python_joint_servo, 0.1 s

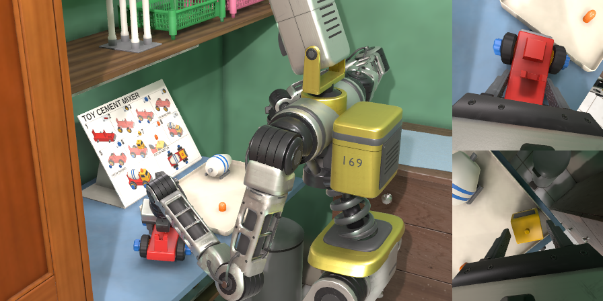R joints 101 84 -125 122 -114 66 75, 354 -381 73, 17 -10 -98, -50 -86 0, 74. L joints 6 13 -11 117 -144 92 -41, 413 115 48, 30 -46 -84, -89 -45 -7, 70. Torso joints 392. Base. Camera -505 1361 913, 47 -79 -38, -86 -50 -1
right.servo_j([1.766, 1.460, -2.183, 2.127, -1.995, 1.148, 1.310])
right.gripper.move(0.074)
left.servo_j([0.108, 0.230, -0.195, 2.037, -2.511, 1.606, -0.710])
left.gripper.move(0.070)
torso.move(0.392)
base.move(0.000, 0.000, 0.000)

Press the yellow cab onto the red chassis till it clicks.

right.servo_j([1.767, 1.462, -2.182, 2.129, -1.993, 1.151, 1.308])
left.servo_j([0.137, 0.253, -0.229, 2.013, -2.504, 1.633, -0.617])
left.gripper.move(0.060)
